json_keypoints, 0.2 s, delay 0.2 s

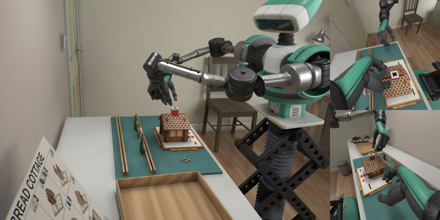R 452 -254 960, -34 51 -79, 74 66 11, 44, tips 15 17 124, 23 76 125, 6 76 125, -10 40 66, -22 40 59. L 518 -36 1013, -46 7 -89, -14 98 15, 24, tips 15 -27 125, 23 -66 126, 6 -67 125, -10 -41 66, -21 -39 59. Base. Camera 788 1154 1387, -20 -93 -32, -98 20 5
{"right": {"points": [492.2, -315.1, 1054.8, 428.0, -275.0, 956.4, 475.1, -232.5, 963.7], "thumb": [15.1, 17.1, 124.3], "index": [23.3, 75.8, 125.1], "middle": [6.1, 76.0, 125.0], "ring": [-9.6, 39.9, 66.0], "little": [-21.7, 39.6, 59.2]}, "left": {"points": [573.4, -43.7, 1119.3, 515.2, -14.2, 1016.2, 521.5, -57.4, 1009.7], "thumb": [15.3, -27.3, 124.7], "index": [23.5, -66.1, 125.6], "middle": [6.4, -66.7, 125.2], "ring": [-9.7, -40.8, 66.4], "little": [-21.0, -39.4, 59.3]}, "base": [0.0, 0.0, 0.000]}

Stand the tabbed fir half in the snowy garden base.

{"right": {"thumb": [14.9, 17.6, 124.2], "index": [23.2, 75.3, 125.1], "middle": [6.1, 75.6, 125.0], "ring": [-9.7, 39.9, 65.9], "little": [-21.3, 39.6, 58.5]}, "left": {"points": [588.1, -28.3, 1134.6, 535.0, -1.7, 1028.9, 549.6, -32.3, 1019.7], "thumb": [15.4, -34.9, 122.7], "index": [23.5, -61.7, 124.0], "middle": [6.4, -63.6, 123.7], "ring": [-9.6, -40.6, 64.0], "little": [-21.0, -39.4, 58.3]}, "base": [0.0, -0.1, 0.000]}
